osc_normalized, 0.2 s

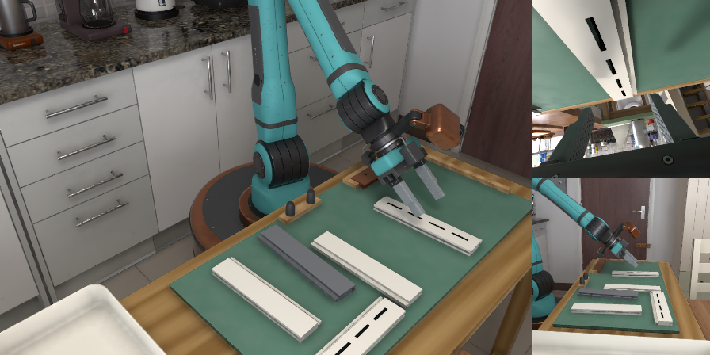R 483 306 811, 48 58 -65, -77 64 0, 68. Camera 1279 53 1377, -83 -7 -55, -7 100 -1

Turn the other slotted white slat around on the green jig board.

[0.001, 0.004, -0.022, 0.000, 0.000, 0.000, -0.24]
